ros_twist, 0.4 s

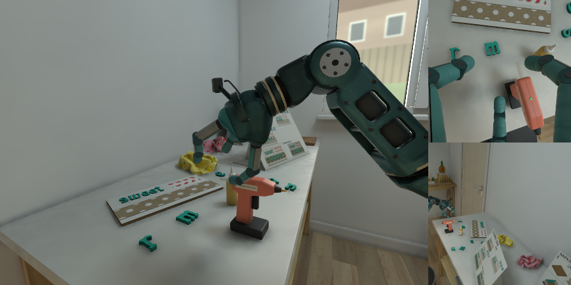R 317 318 173, 57 29 -77, 14 -96 -26, 76, tips 0 -46 153, 40 23 153, -40 23 153. Base. Camera -75 413 287, 96 -20 -19, -21 -98 -3

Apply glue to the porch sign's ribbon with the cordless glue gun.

twist: {linear: {x: 0.000, y: 0.000, z: -0.039}, angular: {x: 0.00, y: 0.00, z: 0.00}}
gripper: {position: 0.077}
thumb: {thumb_x: 0.000, thumb_y: 0.000, thumb_z: 0.000}
index: {index_x: 0.000, index_y: 0.000, index_z: 0.000}
middle: {middle_x: 0.000, middle_y: 0.000, middle_z: 0.000}
cmd_vel: {linear: {x: 0.000, y: 0.000}, angular: {z: 0.000}}
